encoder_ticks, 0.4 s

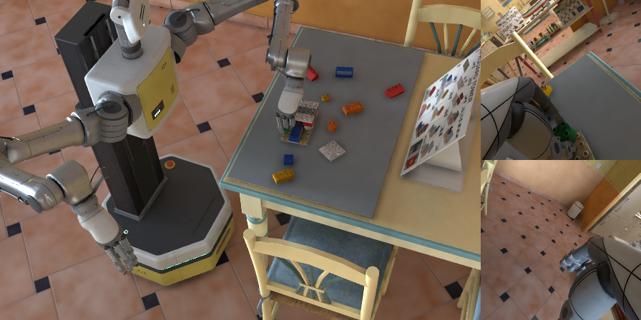R joints 82 134 -70 101 -76 70 -165, 371 -621 284, 0 0 -100, 90 -43 0, 104, tips 9 -10 133, 25 112 135, 7 113 135, -11 113 131. L joints 86 67 -80 125 105 -44 -14, 534 97 70, 1 -1 -100, -9 100 -1, 13, tips 15 -31 134, 16 -73 135, 7 -48 68, -11 -47 60. Torso joints 555. Base. Camera 1070 -1174 1608, -31 55 -78, 91 41 -7
2985,3576,1254,3193,1184,2849,169,104,9,-10,133,25,112,135,7,113,135,-11,113,131,3030,2814,1140,3473,3244,1551,1886,13,15,-31,134,16,-73,135,7,-48,68,-11,-47,60,555,0,0,2048

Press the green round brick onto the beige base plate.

2985,3576,1253,3192,1184,2849,168,104,9,-10,133,25,112,135,7,113,135,-11,113,131,3025,2811,1138,3471,3242,1552,1885,0,15,-50,128,19,-53,129,7,-48,68,-11,-47,60,555,0,0,2048
